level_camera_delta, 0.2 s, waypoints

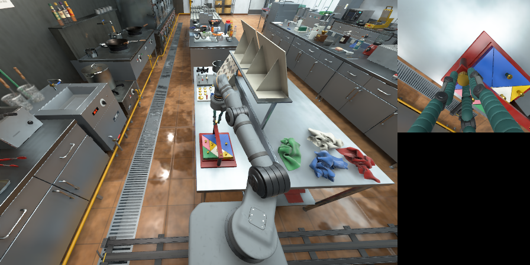R 123 660 689, 0 100 0, 100 0 -8, 26. Base. Camera 1635, 0 75 66, 100 0 0

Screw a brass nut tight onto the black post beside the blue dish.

R500500500500500500494 B500500500
